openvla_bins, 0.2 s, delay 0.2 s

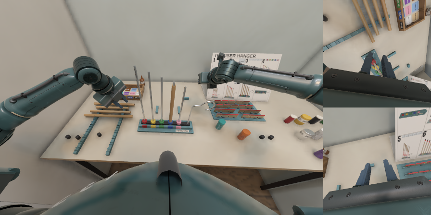R 228 -138 583, 1 -6 100, 100 0 -1, 35. L -181 -21 498, 15 41 90, 60 -76 25, 25. Base. Head 3 46. Camera 1288, 0 -70 -72

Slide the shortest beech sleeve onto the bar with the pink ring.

128 128 128 128 128 128 80 117 124 146 111 124 107 58 128 128 128 128 128
